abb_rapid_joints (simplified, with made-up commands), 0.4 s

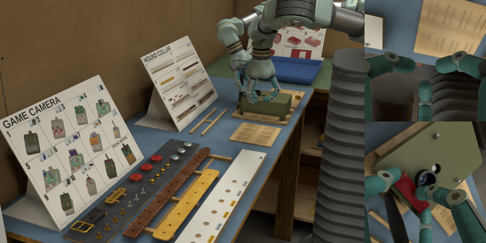R joints 93 7 -112 59 -88 111 73, 491 -40 117, -50 4 -87, -38 89 26, 46, tips 0 -43 146, -5 -3 139, -38 22 146. L joints 117 44 -127 121 -104 77 -3, 420 226 152, -1 -1 -100, 64 -77 0, 29, tips 0 23 133, 20 -11 133, -19 -11 133. Torso joints 418. Base. Camera 173 1632 663, 32 -87 -38, -94 -34 0
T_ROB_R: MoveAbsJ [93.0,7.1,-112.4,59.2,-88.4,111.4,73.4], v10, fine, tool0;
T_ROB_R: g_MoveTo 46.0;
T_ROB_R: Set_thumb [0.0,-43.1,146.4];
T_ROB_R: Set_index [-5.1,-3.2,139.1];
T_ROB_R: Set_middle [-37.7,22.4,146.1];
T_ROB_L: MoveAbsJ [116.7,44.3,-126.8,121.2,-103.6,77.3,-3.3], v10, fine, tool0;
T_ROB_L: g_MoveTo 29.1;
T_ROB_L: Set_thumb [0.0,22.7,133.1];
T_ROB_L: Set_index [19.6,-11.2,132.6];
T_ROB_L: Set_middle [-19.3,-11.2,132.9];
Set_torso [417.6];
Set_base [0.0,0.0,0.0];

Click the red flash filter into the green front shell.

T_ROB_R: MoveAbsJ [92.6,6.6,-112.7,59.1,-88.7,111.1,73.5], v20, fine, tool0;
T_ROB_R: g_MoveTo 30.4;
T_ROB_R: Set_thumb [0.0,-32.0,144.5];
T_ROB_R: Set_index [-5.0,-3.2,139.1];
T_ROB_R: Set_middle [-28.6,9.1,143.1];
T_ROB_L: g_MoveTo 29.3;
T_ROB_L: Set_thumb [0.0,23.5,133.2];
T_ROB_L: Set_index [19.0,-11.9,132.5];
T_ROB_L: Set_middle [-19.4,-11.2,133.0];
Set_base [-0.2,-0.2,0.0];
